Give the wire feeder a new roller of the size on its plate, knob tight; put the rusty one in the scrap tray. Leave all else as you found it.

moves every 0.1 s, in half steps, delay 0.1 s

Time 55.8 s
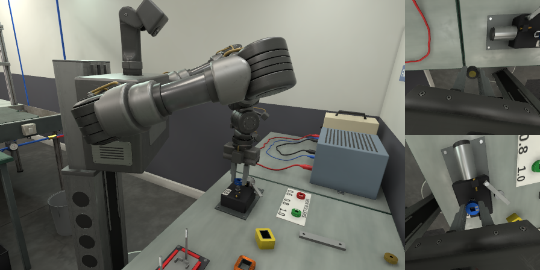C518 R532601423500600500587500450029e530507367 L541585472500600500429500430026e533496529

R500522500
R500518500
R500512500
hold
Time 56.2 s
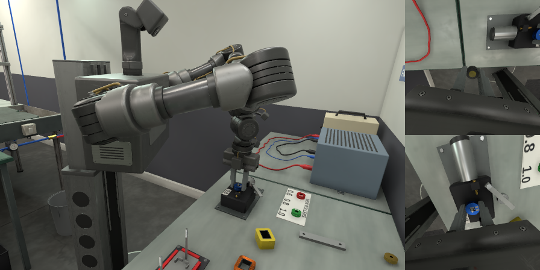C518 R532605423500600500587500450029e531510367 L541584472500600500429500430026e533496529

hold
R500506500500500500516
hold
hold
hold
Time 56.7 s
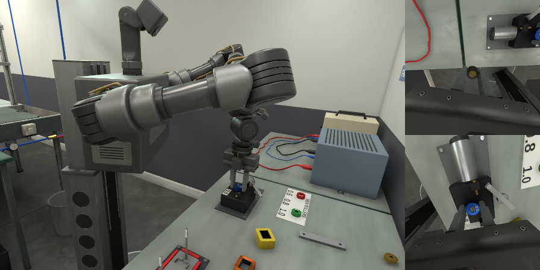C518 R532606423500600500587500450045e531510368 L541585472500600500429500430026e533496529

hold
R498498500
R498484500
R500462500
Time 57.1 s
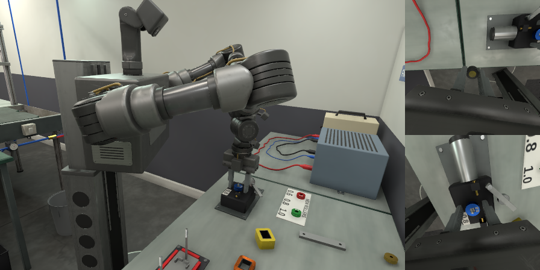C518 R532605423500600500587500450045e531510367 L541585472500600500429500430026e533496529

R502442490
R502432472
R505436444e471450441 L496502487
R509452416e466462418 L493504465
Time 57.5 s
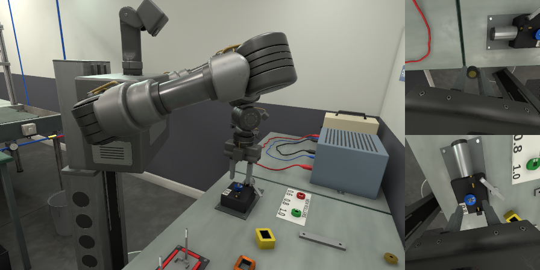C518 R533593417500600500587500450045e527501361 L540585471500600500429500430026e533496529

R510470398e462474403 L490506436
R511476392 L486510411
R511474392 L482512396e512502397
R511474392 L482514392e507504390
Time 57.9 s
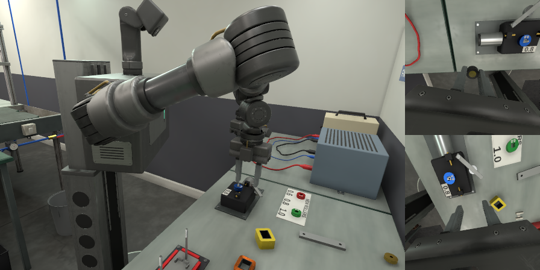C518 R535587397500600500587500450045e518497341 L538587455500600501429500430026e536496513

R511474392e440474418 L482512392
R511474392e437472425 L480512394
R510472394e438482430 L479512398
R510474396e442496432 L483512402
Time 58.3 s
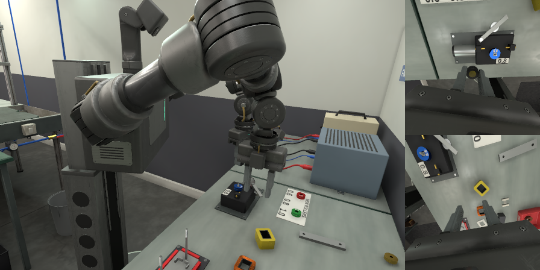C518 R537582375500600500587500450045e506493325 L534589434500600501429500430026e535498491

R510478408e450500444 L486520421
R507482428e462500460 L491530452
R505488456 L497536479
R503492482 L501534496
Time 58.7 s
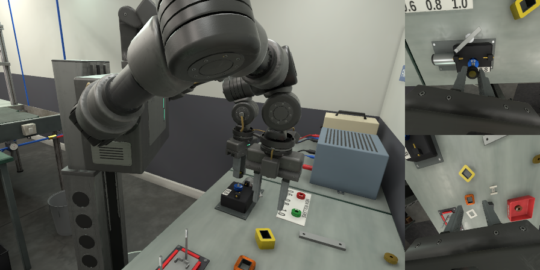C518 R538578359500600501587500450045e498493316 L532595422500600501429500430026e534503480

L500530502
L500526502
L500518500
L500508500
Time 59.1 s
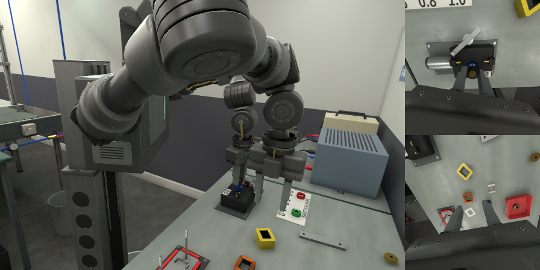C518 R538578359500600500587500450045e498493316 L532599422500600500429500430026e535506479

hold
hold
hold
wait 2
L500506500500550500500
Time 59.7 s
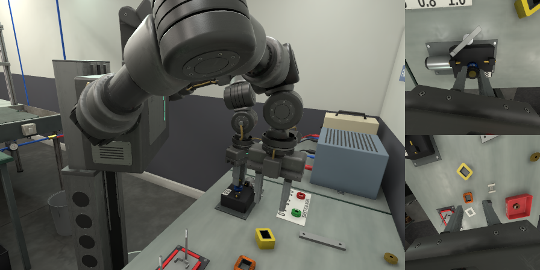C518 R538578359500600500587500450045e498493316 L532599422500600500429500430026e535506479

L500506500500600500500e491482493
L500506500500628500500
L500506500500630500500
L500506500500630500500e485474490
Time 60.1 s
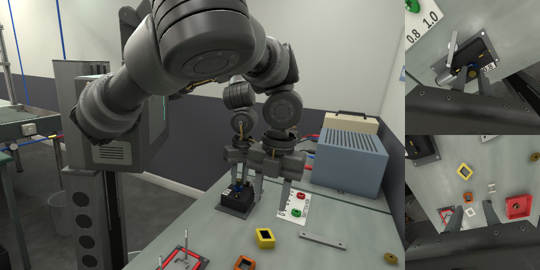C518 R538578359500600500587500450045e498493316 L532599422500600500400500498026e534502478

L500506500500632500500
L502506500500632500500
L502506500500630500500e482474487
L502506500500632500500
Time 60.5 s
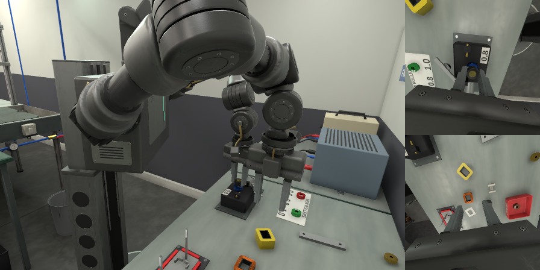C518 R538578359500600500587500450045e498493316 L532600422500600500436500577026e530497476

L502506500500632500500
L502506500500632500500e493490493
L502506500500632500500e499498496
R502502500 L502506500500630500500e502504500
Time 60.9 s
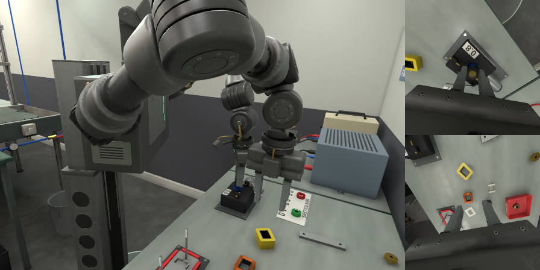C518 R538578359500600500587500450045e498493316 L532600422500600500521500598026e528493474

L502506500500630500500e500502500
L502506500500632500500e502504500
L502506500500632500500
L500506500500630500500e502504498
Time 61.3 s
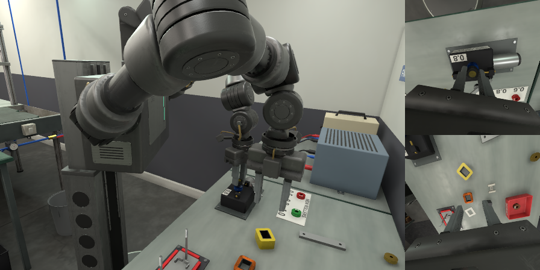C518 R538578359500600500587500450045e498493316 L532600422500600500589500545026e528493474

L500506500500632500500e506508503
L500506500500632500500e504508501
L500506500500630500500e500504498
L500506500500632500500e499502496
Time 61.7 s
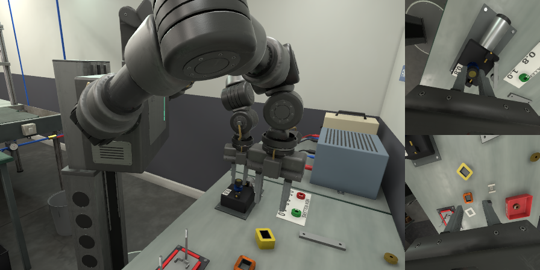C518 R538578359500600500587500450045e498493316 L532600422500600500591500458026e528493474

L500506500500632500500e504506501
L500506500500632500500
L500506500500630500500
L500506500500630500500
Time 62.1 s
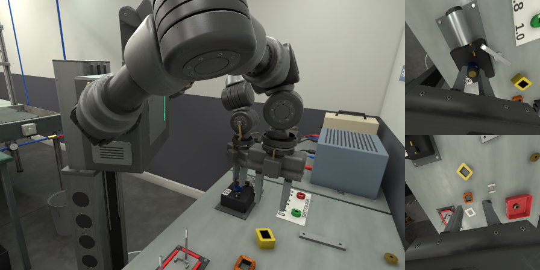C518 R538578359500600500587500450045e498493316 L532600422500600500524500403026e527492473

L500506500500624500500
L500506500500582500500
L500506500500536500500
hold
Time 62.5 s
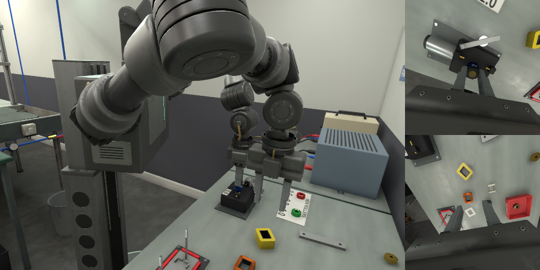C518 R538578359500600500587500450045e498493316 L532600422500600500467500406026e524489471

hold
L500506500500500500515
hold
hold
hold
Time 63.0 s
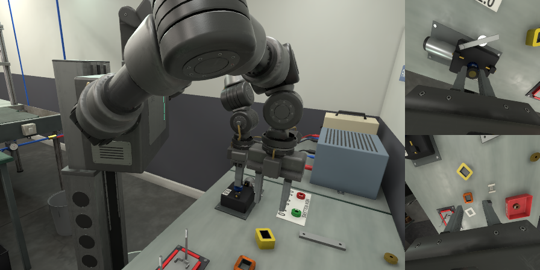C518 R538578359500600500587500450045e498493316 L532600422500600500466500406040e524490471

hold
hold
L500498502500492500500
L500498502500450500500
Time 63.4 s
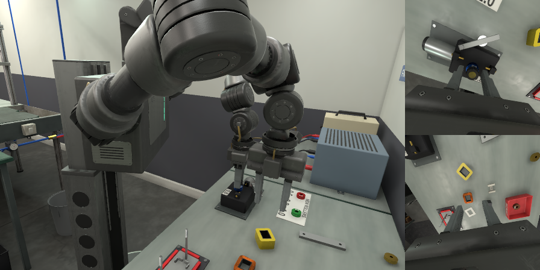C518 R538578359500600500587500450045e498493316 L532600422500600500468500405041e524490471

L500498500500404500500
L500498500500378500500
L500500500500372500500
L500500500500370500500
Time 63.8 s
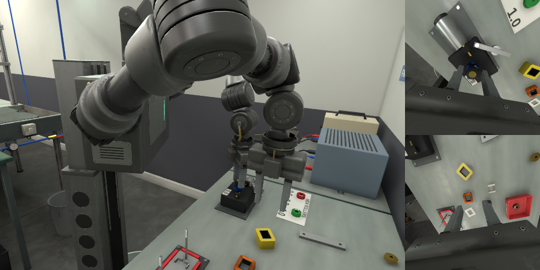C518 R538578359500600500587500450045e498493316 L532600422500600500541500409041e528494474

L500500500500370500500
L500500500500372500500
L500500500500370500500e515524510
L500500502500372500500
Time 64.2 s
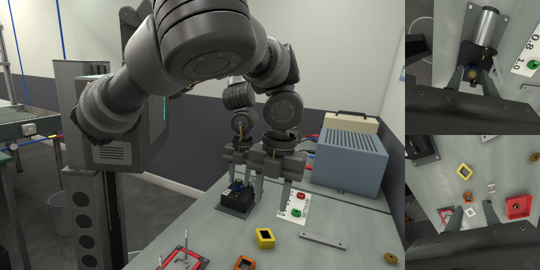C518 R538578359500600500587500450045e498493316 L532600422500600500597500475041e532500477

L500500500500372500500
L500500500500370500500
L500500500502370500500
L500500500502370500500e510522504
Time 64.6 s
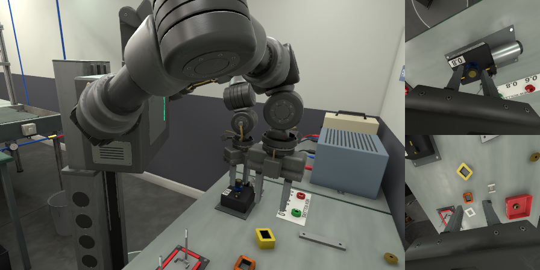C518 R538578359500600500587500450045e498493316 L532600422500600500580501560041e535505479

L500500500500372498500
L498500500500372498500
L498500502500372500500e502506500
L500500500500370500500
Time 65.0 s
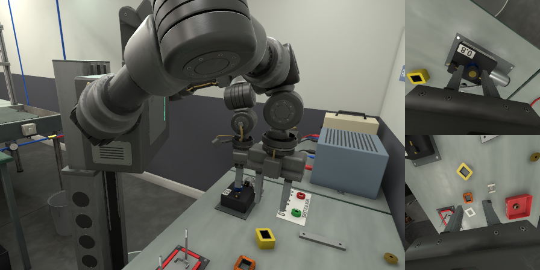C518 R538578359500600500587500450045e498493316 L532600422500600500503500600041e536509479

L500500500500370500500e498496498
L500502500500372500500e500500500
L500500502500370500500e500500500
L500500502500370500500e498498498
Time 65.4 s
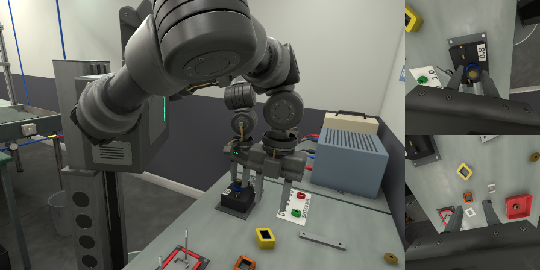C518 R538578359500600500587500450045e498493316 L532600422500600500423500564041e536509479

L500500500500380500460
L500500500500420500500
L498500500500468500500
hold
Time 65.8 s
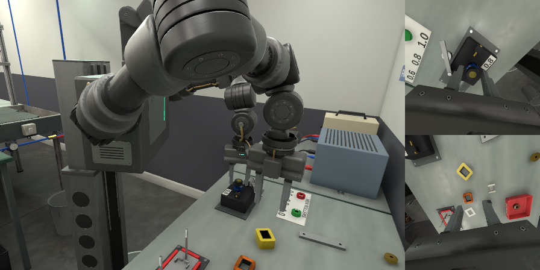C518 R538578359500600500587500450045e498493316 L532600422500600500401500512027e537510480

L500500500500500500500
hold
L500500500500508500500
L500500500500550500500
L500500500500596500500e491476495
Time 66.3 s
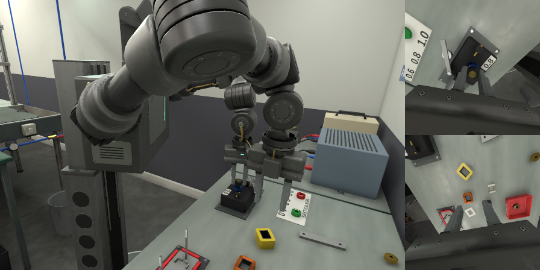C518 R538578359500600500587500450045e498493316 L532600422500600500401500516025e537510479

L500500500500624500500
L500500500500630500500
L500500500500628500500e487472492
L500500500500628500500
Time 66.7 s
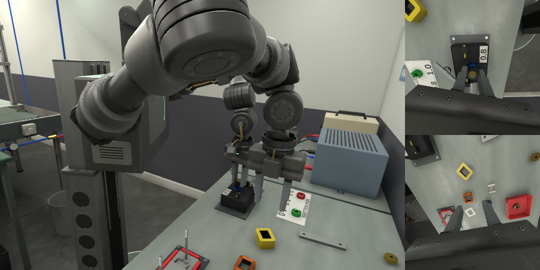C518 R538578359500600500587500450045e498493316 L532600422500600500446500584025e534504478

L500500500500628500500
L500500500500630500500e483472489
L500500500500630500500
L500500500500630500500
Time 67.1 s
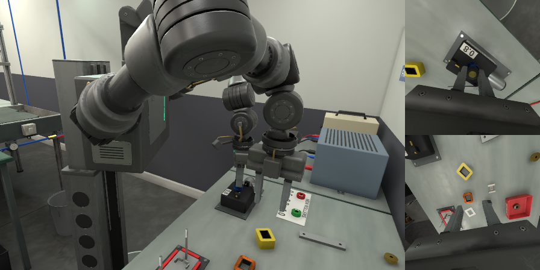C518 R538578359500600500587500450045e498493316 L532600422500600500532500595025e531498476

L500500500500630500500
L500500500500628500500e480472485
L500500500500630500500e487482490
L500500500500630500500
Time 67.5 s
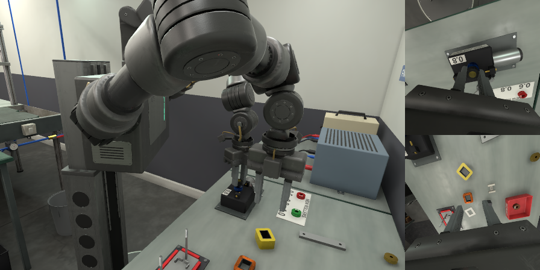C518 R538578359500600500587500450045e498493316 L532600422500600500594500534025e528494474

L500500500500630500500e502504502
L500500500500630500500
L502500500500630500500e504506503
L502500500500630500500
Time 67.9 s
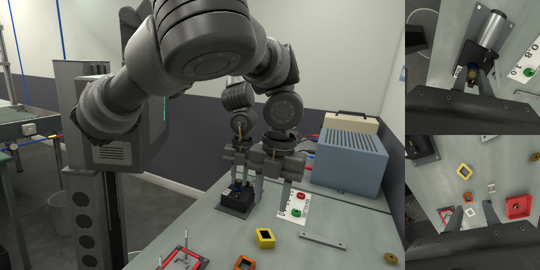C518 R538578359500600500587500450045e498493316 L532600422500600500585500447025e528494474

L502500500500628500500e502502500
L502500500500628500500
L502500500500628500500
L502500500500622500500
